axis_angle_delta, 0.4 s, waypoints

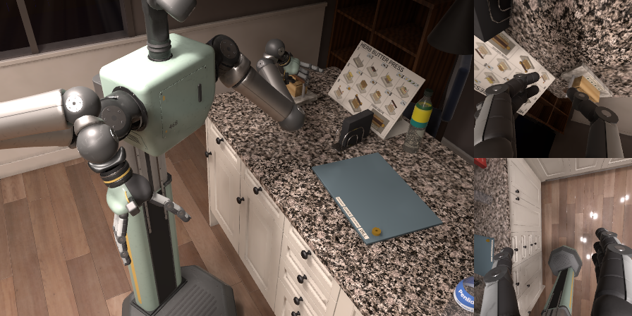R 381 -385 451, 43 8 -90, -38 -89 -26, 126, tips 0 -75 145, 23 74 147, 0 74 147, -23 74 147. L 111 742 226, 21 59 -78, -92 -15 -36, 45, tips 0 32 145, 23 -30 147, 0 -31 147, -23 -102 129. Base. Camera 895 -804 1187, -45 63 -63, 81 59 1

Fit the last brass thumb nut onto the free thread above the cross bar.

right position: -0.1 0.0 0.0; rotation: 0.14 -0.96 0.25 0.1; index: 0.0 0.0 0.0; middle: 0.0 0.0 0.0; ring: 0.0 0.0 0.0
left position: 13.4 -6.8 -1.4; rotation: -0.61 -0.58 0.54 17.6; gripper: 4.4; thumb: 0.0 0.0 0.0; index: 0.0 0.0 0.0; middle: 0.0 -0.1 0.0; ring: 0.0 0.0 0.0
base: 0.0 0.0 0.0
